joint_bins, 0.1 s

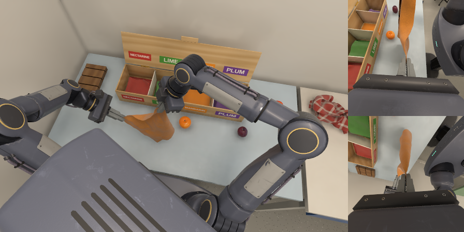R joints 6 36 63 93 -25 72 -55, 365 57 342, -14 40 -91, -89 -44 -6, 2. L joints 28 14 1 114 25 66 50, 354 226 218, 0 -72 -69, -100 -1 0, 2. Torso joints 567. Base. Camera 37 -58 1003, 42 8 -90, 19 -98 0

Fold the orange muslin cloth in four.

129 128 127 131 129 120 134 0 124 123 128 125 118 129 136 1 128 128 128 128
